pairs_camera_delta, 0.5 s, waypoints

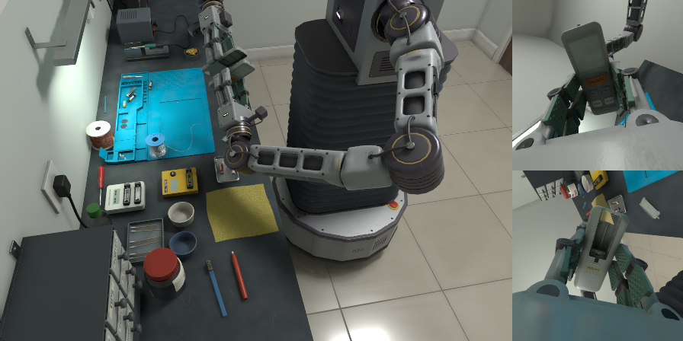R -96 -313 1097, 18 94 -29, 58 14 80, 49. L -71 -240 1059, -17 -91 37, 61 20 77, 49. Camera 1573, 0 -67 -74

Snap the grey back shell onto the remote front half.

R: position x=+19 y=+25 z=-21 rotation rx=-4.7 ry=+1.8 rz=-0.7 grip=-10 | L: position x=+0 y=+1 z=+0 grip=-9
